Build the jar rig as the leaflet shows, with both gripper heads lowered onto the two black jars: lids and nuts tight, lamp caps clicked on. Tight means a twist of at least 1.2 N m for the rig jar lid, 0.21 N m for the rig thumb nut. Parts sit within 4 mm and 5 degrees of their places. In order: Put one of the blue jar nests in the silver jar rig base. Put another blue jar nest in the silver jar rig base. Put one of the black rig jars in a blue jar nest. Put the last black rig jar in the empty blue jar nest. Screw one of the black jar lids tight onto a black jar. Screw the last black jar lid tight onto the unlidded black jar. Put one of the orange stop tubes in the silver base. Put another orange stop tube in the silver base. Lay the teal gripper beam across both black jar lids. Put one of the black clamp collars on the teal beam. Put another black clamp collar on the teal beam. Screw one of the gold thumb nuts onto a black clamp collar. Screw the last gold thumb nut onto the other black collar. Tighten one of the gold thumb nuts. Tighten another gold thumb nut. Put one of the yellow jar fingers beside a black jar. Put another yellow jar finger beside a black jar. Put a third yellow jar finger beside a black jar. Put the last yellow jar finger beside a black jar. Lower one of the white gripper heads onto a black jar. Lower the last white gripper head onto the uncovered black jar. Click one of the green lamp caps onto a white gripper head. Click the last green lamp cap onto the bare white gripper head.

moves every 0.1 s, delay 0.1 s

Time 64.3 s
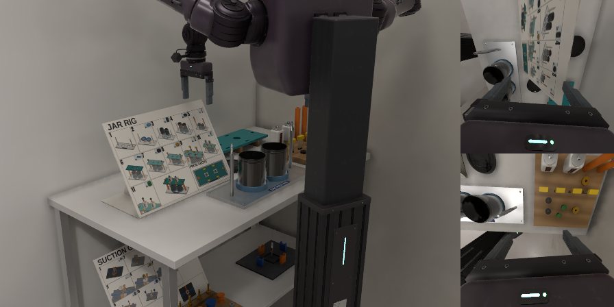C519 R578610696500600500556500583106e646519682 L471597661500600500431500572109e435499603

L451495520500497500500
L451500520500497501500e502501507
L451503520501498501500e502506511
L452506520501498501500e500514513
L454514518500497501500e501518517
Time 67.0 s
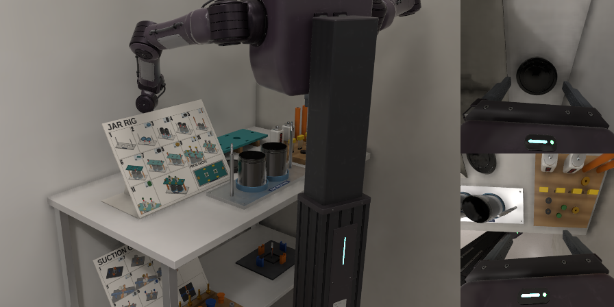C519 R578610696500600500556500583106e646519682 L429660680500600500425500566109e442545620

L501517499
L500508498
hold
L500499498
hold
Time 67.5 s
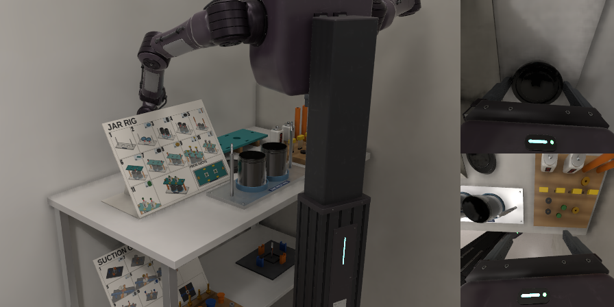C519 R578610696500600500556500583106e646519682 L429669680500600500425500566109e447552622

L500499499500500500476
hold
hold
L501499498
hold
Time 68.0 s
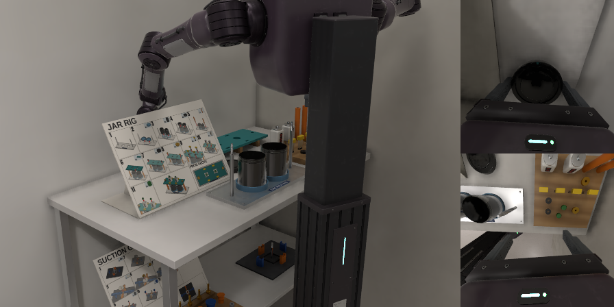C519 R578610696500600500556500583106e646519682 L429669680500600500425500566102e447552623

hold
L500498498
L500491498
L501481499
L503467501
L506456503e488471497
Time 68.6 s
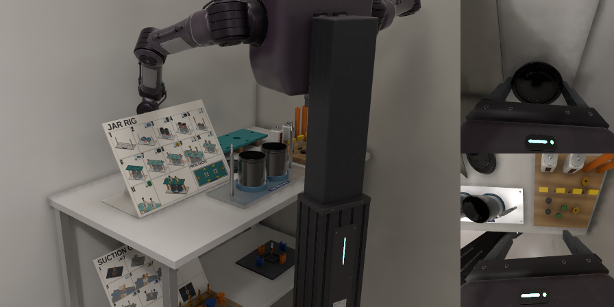C519 R578610696500600500556500583106e646519682 L429665680500600500425500566099e444549621

L509450506e491469500
L512449508e495471501
L513449510e498473504
L512450510
L512450510
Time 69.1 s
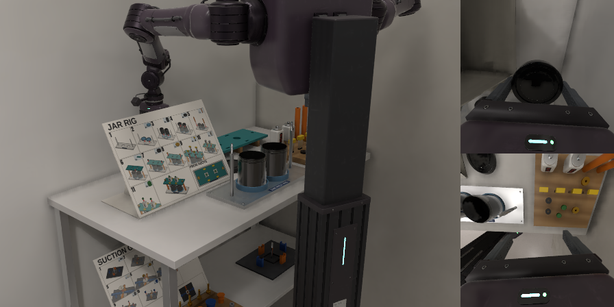C519 R578610696500600500556500583106e646519682 L435636685500600501425500566099e438532618

L513450510
L513449510
L513450510
L512451510e511476509
L511454509e514472510
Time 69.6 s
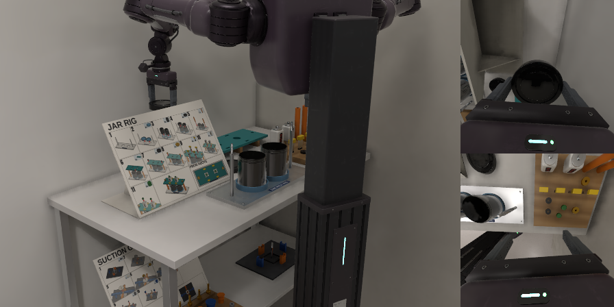C519 R578610696500600500556500583106e646519682 L442608691500600500425500566099e439518619

L509465506e513477509
L506478503
L502490500
hold
hold
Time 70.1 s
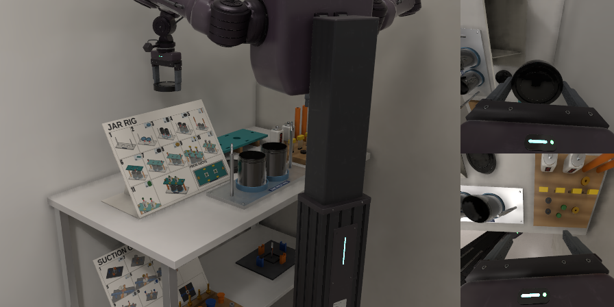C519 R578610696500600500556500583106e646519682 L445595694500600500425500566099e443508621

hold
hold
hold
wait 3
B498498504
B491493516
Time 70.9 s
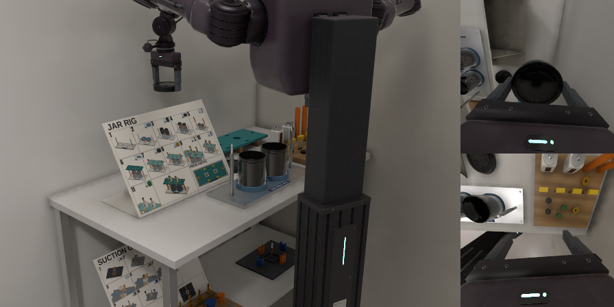C519 R578610696500600500556500583106e646519682 L445595694500600500425500566099e443508621

L501499497 B483486532
B475480547
B469475558
B466472564
B465471566
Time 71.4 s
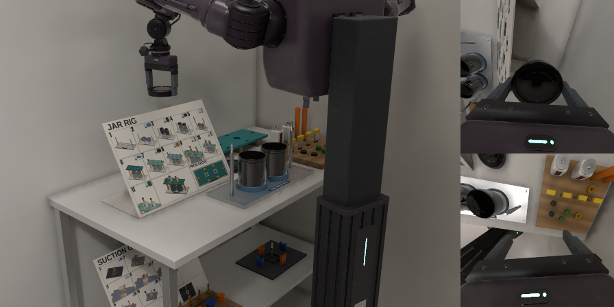C519 R575610693500600500546500589106e645519688 L443595676500600500418500557099e451508599

B467472563
B471475555
B478481544
B485488529
B494495513
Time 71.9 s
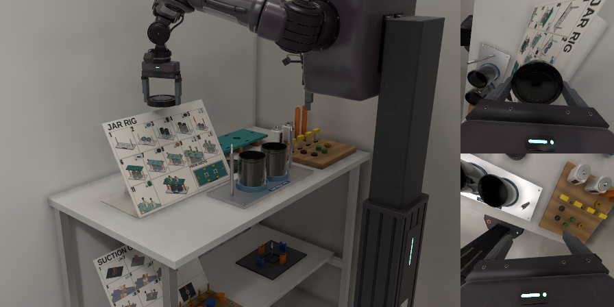C519 R571610686500600500523500597106e639519697 L448595637500600500406500535099e471509568

hold
hold
hold
hold
hold
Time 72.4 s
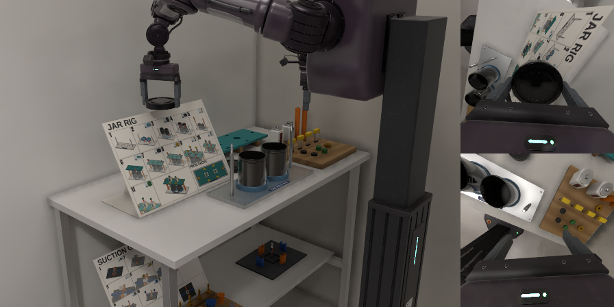C519 R569610686501600500520500598106e638519698 L447596634500600500405500533099e473508566

hold
hold
hold
R502503494500495504500 L507502502500498500500e502499505
R505507486500490509500 L517504505500495500500e503497506
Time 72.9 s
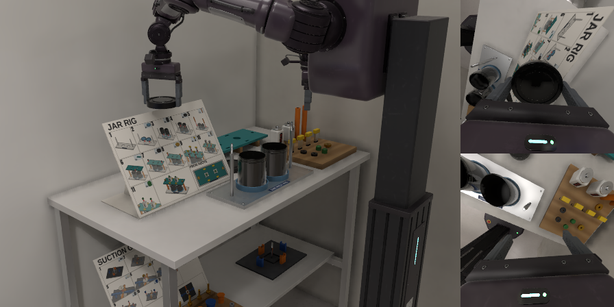C519 R570610686500600500520500598106e639519698 L448595634500600500406500533099e473508565

R508512479500486515500 L531507509500492500500e503500509
R508516472499482520500 L542510514500490500500
R506520467498482523500 L547513517500488500500
R502522466498486524500e552517460 L547515518500487499500
R496524466499492524500 L544515517501487499500
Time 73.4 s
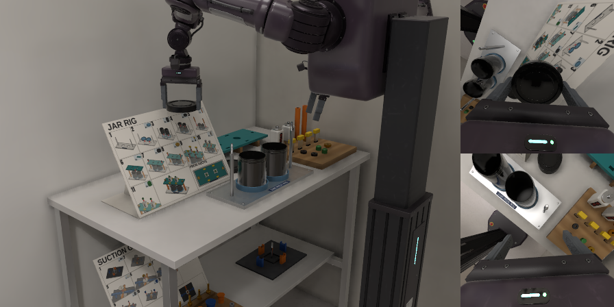C519 R573617673471596495492503600106e663530686 L465600641499600500401500517099e474510569

R492525466499496523500 L540514515501488500500
R489523470499501521500 L536512513500490499500e508508520
R488522475499506518500 L533511512500491499500e511501521
R489521478499508515500 L531510512500491500500e511499519
R489521482499509514500 L531509512500491500500
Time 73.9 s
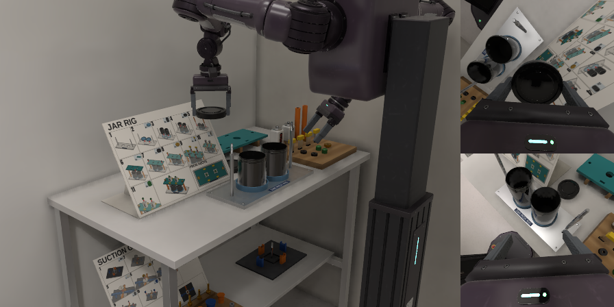C519 R568631657437577492488500599106e671531679 L487608649500600500400500495099e478514579

R488520484500511515500e444538532 L531509511500491500500
R487519485500513515500e448554517 L531510510501492500500
R486520488501517515500 L537511512501491499500
R484521492503521517500 L543512515500488499500
R484521496504523517500e470579466 L546513516500487500500
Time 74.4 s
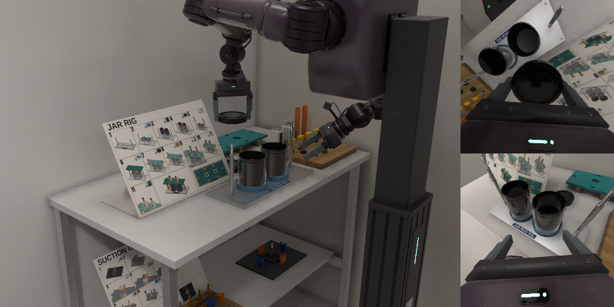C519 R562641651420560507507499600106e644553692 L503613656500600500402500480099e484519589

R485519500504525516500e489569452 L545514516500488500500
R488516502504523513500e504555447 L545514517500488500500
R491513502503520511500e514541446 L544514517501487500500
R496509502502513507500e513525460 L534514512501490500500
R499504500501506503500e506509481 L518514506
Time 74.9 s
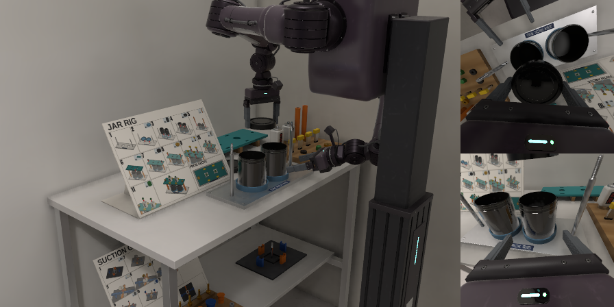C519 R554652652419534548551500586106e639586668 L531622666500600500411500454099e499528604

L506511501500498500500
hold
hold
hold
hold
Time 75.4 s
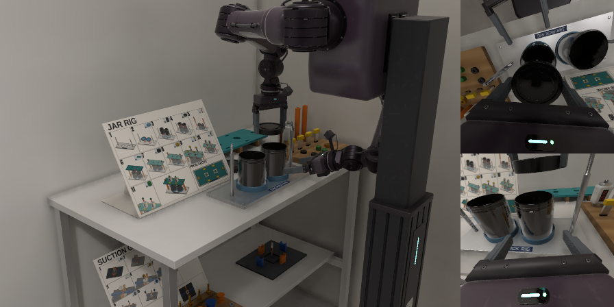C519 R554653652421531552555500583106e641589663 L535627668500600500413500450099e503531607

hold
hold
R499499498 L499499499
hold
hold
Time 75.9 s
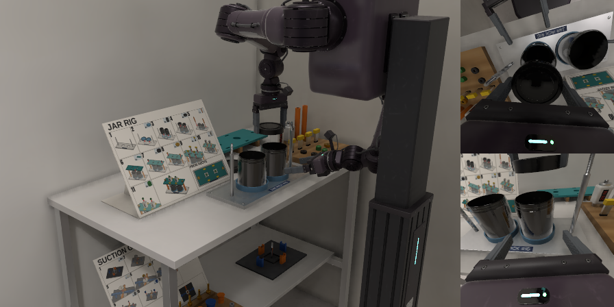C519 R554653652421531552555500583106e641589663 L535627668500600500413500450099e503531607

R499500499
R493501503e501501500
R485502508501500500500e502501498
R477504514e501501497
R472505517e495502499
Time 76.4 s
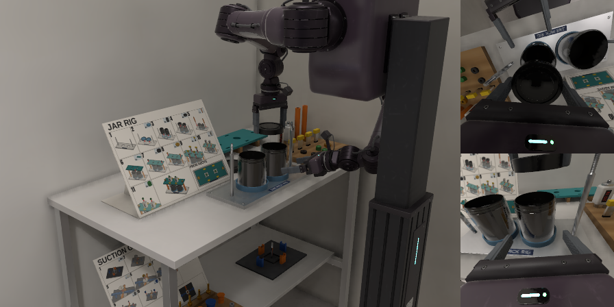C519 R550654654421531553555500583106e641589663 L535627668500600500413500450099e503531607

R474504515
R479502512
R484501509
R487500507
R493500503
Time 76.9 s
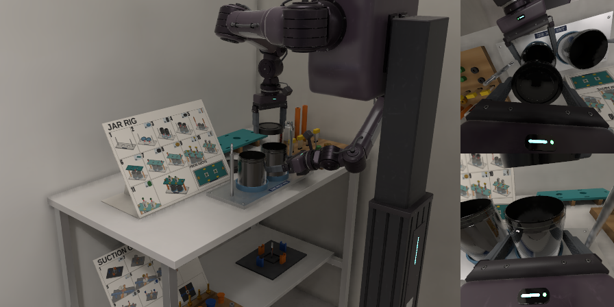C519 R538656662421530553555500583106e637591663 L535627668500600500413500450099e503531607

R498499500
hold
R500499499500500500474
hold
hold
hold
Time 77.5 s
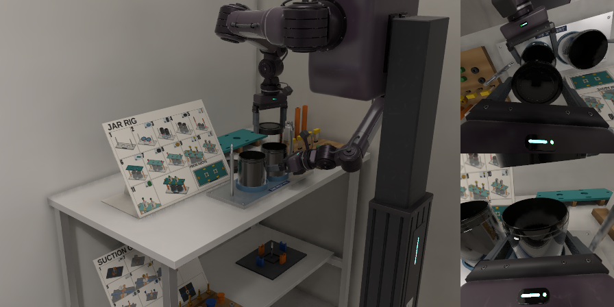C519 R536656663421531553555500583103e636591663 L535627668500600500413500450099e503531607

hold
hold
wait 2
L501504495499500499500
L503510492498500499500
L506516488497500498500
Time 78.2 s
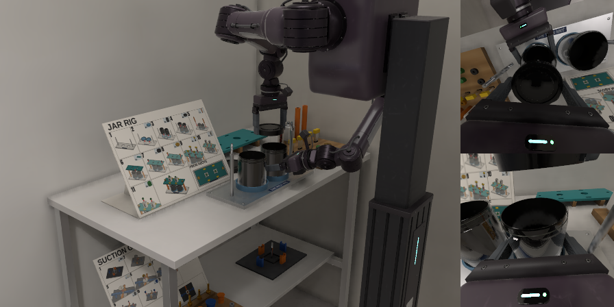C519 R536656663421531553555500583095e636591663 L535628667501600499413500450099e503532607

L507519486496500497500
L506517487496500498500
L504512491498500499500
L503508494499500499500e503502502
L501506496
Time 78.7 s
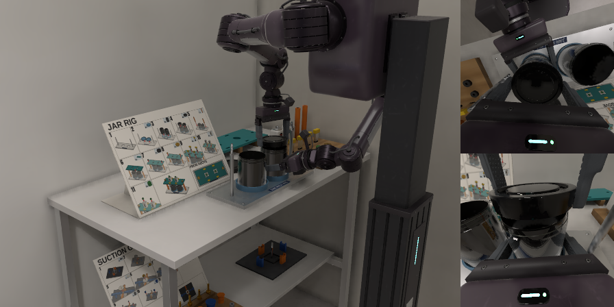C519 R536656663421531553555500583095e636591663 L538637662504600493413500450099e504538607

L502503496
L503501494
L503500494501500501500
L502501494502500501500
L502501495503500501500
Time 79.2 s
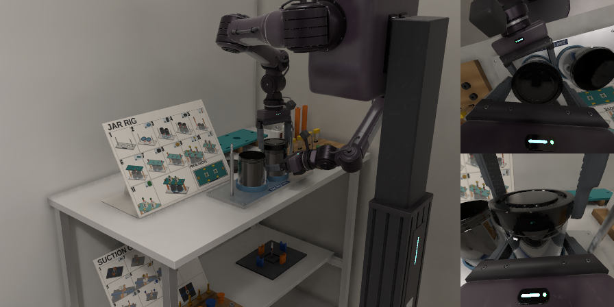C519 R536656663421530553555500583095e636591663 L539638661504600494413500450099e504538606

R500500500 L501501496503500502500
L501501497502500502500
R500500500499500499500 L501501498502500501500e498506497
L500501499501500501500e499509497
L499500500e501507499
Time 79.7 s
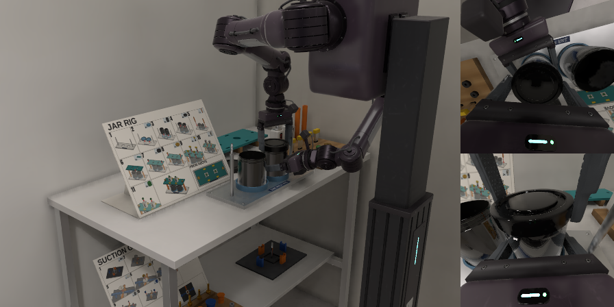C519 R536656663420531552555500584095e636591663 L539639661500600500413500450099e501539605

hold
L499499499
hold
hold
L500501499
L500502499
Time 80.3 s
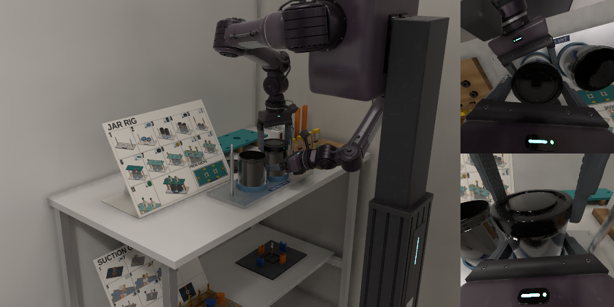C519 R536656663421531552555500584095e636591664 L539640661500600500413500450099e501541604

L500502498
L500502498501503500500
L500502498500519500500
L500502498500537500500
L500502498500544500500
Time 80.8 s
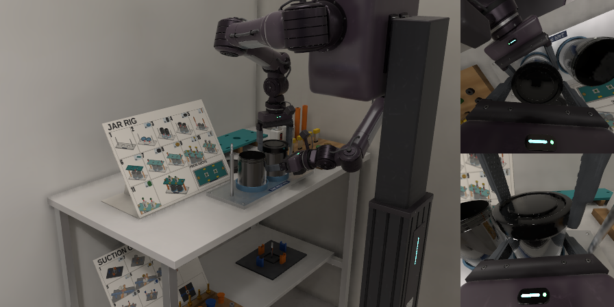C519 R536656663421531553555500583095e636591664 L539640661500600500408500461099e502540605

L500502498500545500500e505486505
L500502498500546500500
L500502498500546500500
L500502498500545500500e503494501
L500502498500545500500e501501500
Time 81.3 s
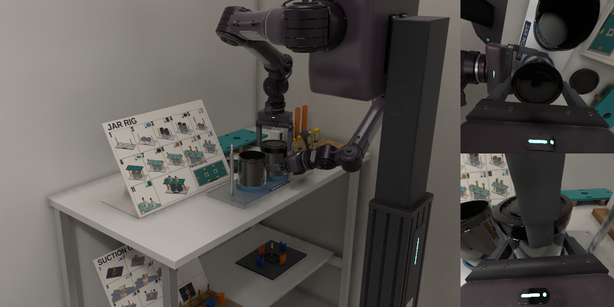C519 R536656663421531552555500583095e636591664 L539641661500600500414500551099e504533607

L500502498500546500500e501502500
L501502498500546500500e502502501
L501502498500545500500e501503500
L501502498500545500500e500505499
L501502498500546500500e502502501
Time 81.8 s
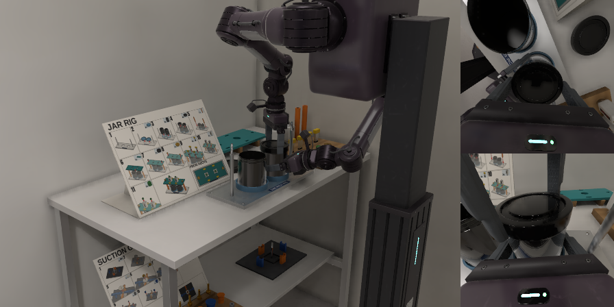C519 R536656663421531552555500583095e636591664 L539641661500600500482500598099e504533607

L500502497500544500500e501503501
L501502497500533500500
L500502497500521500500
L501502497500517500500e502500501
L501502497500516500500e499505498
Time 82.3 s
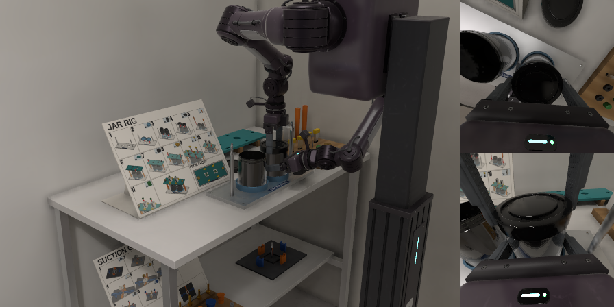C519 R536656663421531553555500583095e636591663 L539641661500600500542500591099e505533608

L500502497500515500500
L500502497500518500500
L500502497500529500500e500502499
L500502497500539500500e501503501
L500502497500544500500e501501500
